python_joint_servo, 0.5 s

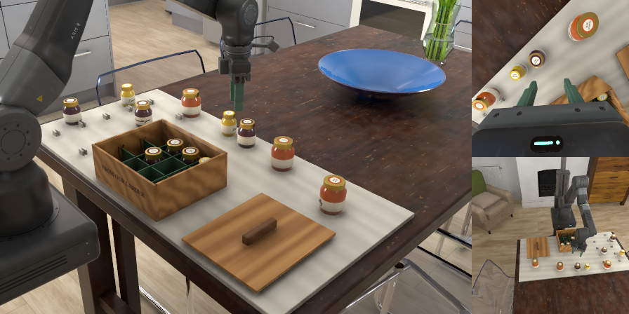R joints -7 48 70 0 63 40, 644 5 160, -1 0 -100, -54 -84 1, 55. Torso joints 447. Base. Camera -188 -888 697, 59 63 -50, 74 -67 2
arm.servo_j([-0.121, 0.831, 1.219, -0.003, 1.097, 0.695])
arm.gripper.move(0.055)
torso.move(0.447)
base.move(0.000, 0.000, 0.000)

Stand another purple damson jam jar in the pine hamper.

arm.servo_j([-0.126, 0.969, 1.068, -0.003, 1.105, 0.699])
